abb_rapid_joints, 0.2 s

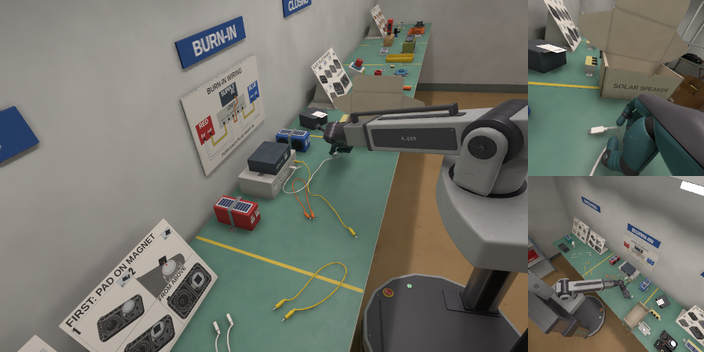R joints 41 71 82 -46 -58 120, 445 -490 38, 29 -27 -92, -67 -74 0, 7, tips 18 29 104, 18 67 105, 6 36 86, -8 31 78, -18 32 70. Torso joints 702. Base. Camera 375 702 785, 29 -76 -58, -96 -25 -15
MoveAbsJ [40.6,70.7,81.6,-45.8,-58.4,120.2], vmax, fine, tool0;
g_MoveTo 7.4;
Set_thumb [17.9,29.1,104.5];
Set_index [17.9,67.0,105.3];
Set_middle [6.3,36.1,86.2];
Set_ring [-8.3,31.2,78.4];
Set_little [-18.2,32.2,70.4];
Set_torso [701.8];
Set_base [0.0,0.0,0.0];

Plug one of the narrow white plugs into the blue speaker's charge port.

MoveAbsJ [42.6,71.2,83.0,-43.4,-52.6,107.5], vmax, fine, tool0;
g_MoveTo 7.0;
Set_thumb [17.6,28.3,104.4];
Set_index [17.6,67.1,105.2];
Set_middle [6.3,35.9,85.6];
Set_ring [-8.3,31.1,78.0];
Set_little [-17.8,32.2,70.6];
Set_base [-0.1,0.0,0.0];
